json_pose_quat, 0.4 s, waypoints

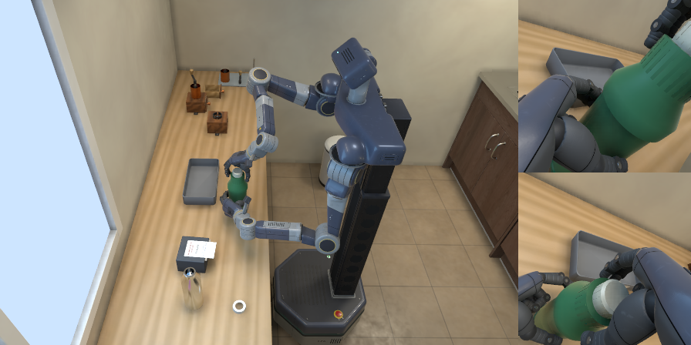R 453 0 223, 0 0 -100, 91 -41 0, 70, tips 15 4 124, 24 89 126, 6 89 126, -10 40 66, -22 39 60. L 455 7 108, -28 -90 -34, -95 30 0, 71, tips 15 -6 125, 23 -92 125, 5 -92 125, -10 -42 56, -22 -42 51. Base. Camera 415 1204 1346, -3 -74 -67, -100 1 3
{"right": {"position": [0.453, 0.000, 0.223], "rotation": [0.002, 0.841, 0.542, 0.001], "gripper": 0.070, "thumb": [0.015, 0.004, 0.124], "index": [0.024, 0.089, 0.126], "middle": [0.006, 0.089, 0.126], "ring": [-0.010, 0.040, 0.066], "little": [-0.022, 0.039, 0.060]}, "left": {"position": [0.455, 0.007, 0.108], "rotation": [0.464, 0.483, -0.660, 0.339], "gripper": 0.071, "thumb": [0.015, -0.006, 0.125], "index": [0.023, -0.092, 0.125], "middle": [0.005, -0.092, 0.125], "ring": [-0.010, -0.042, 0.056], "little": [-0.022, -0.042, 0.051]}, "base": [0.000, 0.000, 0.000]}

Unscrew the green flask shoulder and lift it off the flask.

{"right": {"position": [0.453, -0.002, 0.222], "rotation": [0.002, 0.840, 0.542, -0.002], "gripper": 0.071, "thumb": [0.015, 0.004, 0.125], "little": [-0.021, 0.039, 0.059]}, "left": {"rotation": [0.461, 0.485, -0.662, 0.339], "gripper": 0.056, "thumb": [0.018, -0.050, 0.115], "index": [0.022, -0.070, 0.124], "middle": [0.006, -0.071, 0.122], "ring": [-0.009, -0.041, 0.058], "little": [-0.021, -0.041, 0.051]}}
